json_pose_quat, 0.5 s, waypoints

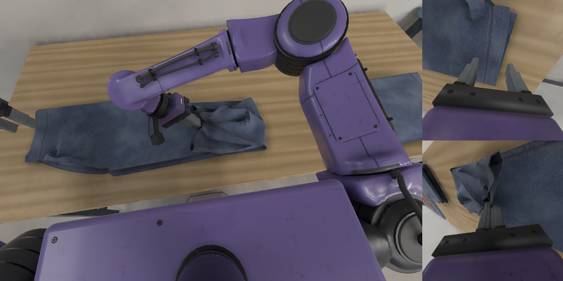R 379 0 885, 0 -60 -80, 0 80 -60, 4. L 461 541 870, 0 -15 -99, 0 99 -15, 61. Base. Head -9 66. Camera 109 -8 1346, 40 -6 -91, -15 -99 0
{"right": {"position": [0.379, 0.000, 0.885], "rotation": [0.002, -0.002, 0.950, -0.313], "gripper": 0.004}, "left": {"position": [0.461, 0.541, 0.870], "rotation": [0.001, 0.002, 0.997, -0.077], "gripper": 0.061}, "base": [0.000, 0.000, 0.000], "head": [-0.150, 1.150]}

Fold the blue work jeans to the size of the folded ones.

{"right": {"position": [0.379, 0.028, 0.865], "rotation": [0.000, 0.002, 0.943, -0.333], "gripper": 0.000}, "left": {"position": [0.461, 0.540, 0.871]}}
